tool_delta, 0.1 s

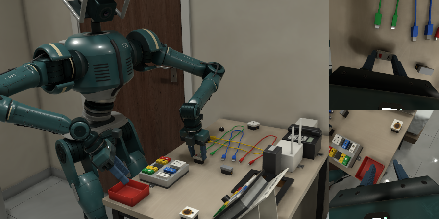R -159 564 1047, 57 82 5, 7 1 -100, 50. L 99 656 1357, 13 98 17, 79 0 -61, 44. Base. Camera 691, -2 32 95, 100 6 0

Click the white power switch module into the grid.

L502500492500500500490 B500500500
